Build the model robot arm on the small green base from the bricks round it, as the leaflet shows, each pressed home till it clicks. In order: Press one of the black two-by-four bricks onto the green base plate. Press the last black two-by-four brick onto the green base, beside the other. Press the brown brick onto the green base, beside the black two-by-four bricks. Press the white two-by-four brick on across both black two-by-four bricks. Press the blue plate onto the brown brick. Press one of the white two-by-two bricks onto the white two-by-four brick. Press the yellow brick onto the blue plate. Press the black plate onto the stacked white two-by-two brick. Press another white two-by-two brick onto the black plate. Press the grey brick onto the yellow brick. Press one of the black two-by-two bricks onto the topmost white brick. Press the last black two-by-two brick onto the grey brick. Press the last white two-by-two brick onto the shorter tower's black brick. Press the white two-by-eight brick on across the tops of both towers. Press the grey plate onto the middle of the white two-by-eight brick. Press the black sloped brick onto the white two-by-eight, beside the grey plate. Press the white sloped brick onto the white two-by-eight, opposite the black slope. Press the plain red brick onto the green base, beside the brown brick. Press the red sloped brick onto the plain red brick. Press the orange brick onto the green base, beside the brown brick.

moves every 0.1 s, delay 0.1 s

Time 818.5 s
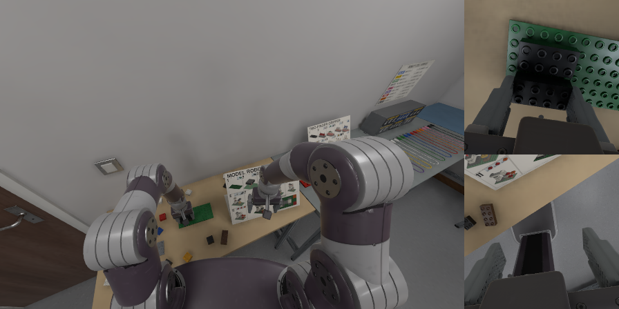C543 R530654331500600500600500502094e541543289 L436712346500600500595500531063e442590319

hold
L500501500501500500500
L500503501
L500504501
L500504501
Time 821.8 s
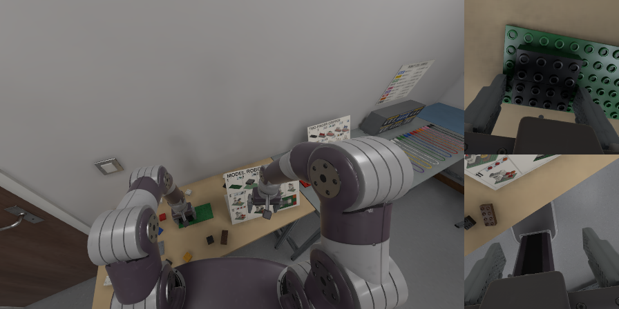C543 R530654332500600500600500502094e541543289 L436716347500600501595499531082e441593321

L500494500
L500485499
L504477497500501500500
L511475494500503500500
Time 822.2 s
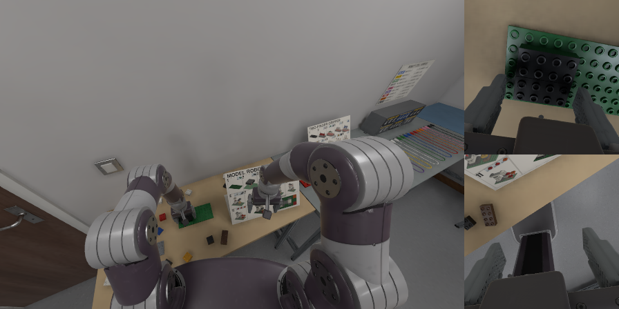C543 R530654331500600500600500502094e541543289 L436712347500600502595499531082e441591320

L522478489500505500468
L534484484499508500500
L543490481499509500500
L547496479499510500500
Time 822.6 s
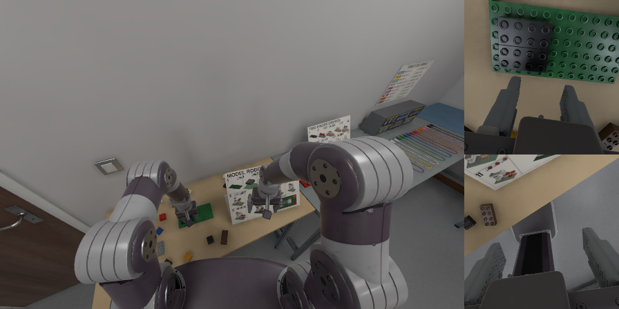C543 R530654332500600500600500502094e541543289 L447704343500600501597500523050e447582316

L547500478499510500500
L547503477499510500500
L547505478500509499500
L547507478500509499500
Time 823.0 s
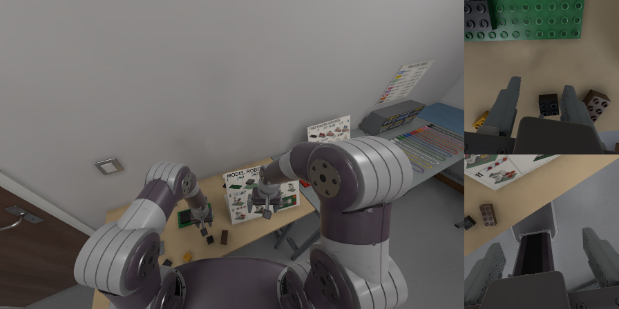C543 R530654332500600500600500502094e540543289 L469705333499600501600501507050e464580311

L545509479500510499500
L540510481499510499500
L532511485499509499500
L521511490499507499500
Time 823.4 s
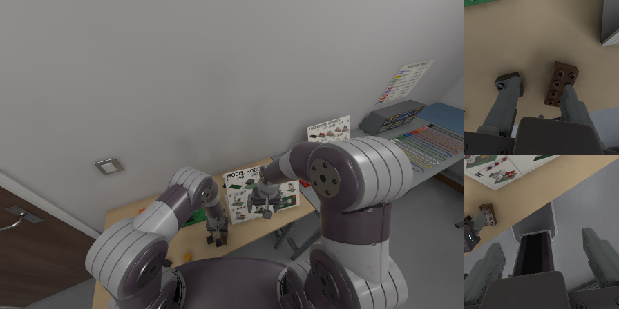C543 R530654332500600500600500502094e540543289 L484708327499600501600501495050e474583309

L511508494500504499500
hold
hold
L500500499
